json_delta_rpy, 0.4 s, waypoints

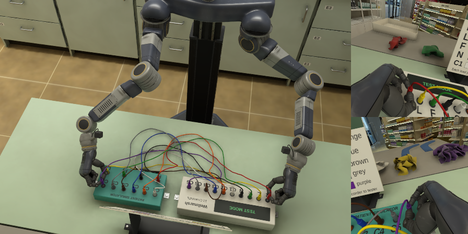R 719 -294 76, 30 65 -69, 91 -42 0, 2, tips 17 35 106, 18 58 108, 6 46 62, -10 43 55, -22 42 50. L 668 343 88, 31 -67 -67, -91 -42 0, 1, tips 18 -35 106, 19 -58 108, 6 -45 63, -10 -43 56, -22 -41 51. Base. Camera 1362 103 1427, -60 -10 -80, -18 98 1

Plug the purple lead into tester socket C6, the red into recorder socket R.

{"right": {"position": {"x": -0.6, "y": 0.2, "z": -5.4}, "rotation": {"roll": -0.3, "pitch": 0.3, "yaw": 0.0}, "grip": 0.00, "thumb": {"thumb_x": 1.3, "thumb_y": 8.3, "thumb_z": -4.2}, "index": {"index_x": 1.6, "index_y": -8.0, "index_z": -4.9}, "middle": {"middle_x": 0.0, "middle_y": 0.0, "middle_z": -0.1}, "ring": {"ring_x": -0.3, "ring_y": -0.7, "ring_z": 0.1}, "little": {"little_x": 0.4, "little_y": 0.1, "little_z": 0.0}}, "left": {"position": {"x": -0.3, "y": 0.0, "z": -5.2}, "rotation": {"roll": 0.0, "pitch": 0.1, "yaw": -0.1}, "grip": 0.00, "thumb": {"thumb_x": 1.1, "thumb_y": -9.3, "thumb_z": -4.9}, "index": {"index_x": 1.1, "index_y": 7.9, "index_z": -4.8}, "middle": {"middle_x": 0.0, "middle_y": 0.7, "middle_z": 0.0}, "ring": {"ring_x": -0.2, "ring_y": 0.6, "ring_z": -0.2}, "little": {"little_x": 0.5, "little_y": 0.5, "little_z": 0.3}}, "base": {"forward": -0.2, "left": -0.1, "turn_left": 0.0}}
